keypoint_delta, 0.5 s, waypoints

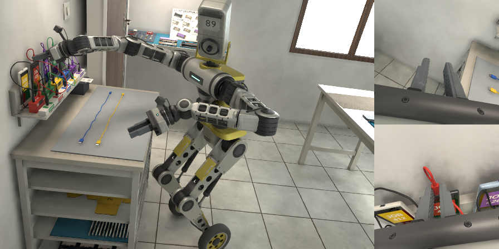R -583 457 1377, -92 40 0, 0 1 100, 11. L -123 576 1039, -86 42 -29, -32 0 95, 26. Base. Camera 792, 6 45 89, 99 -13 0

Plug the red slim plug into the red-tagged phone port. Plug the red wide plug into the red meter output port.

R498519499505509513505508491 L499501500500500499500500499 B500500500
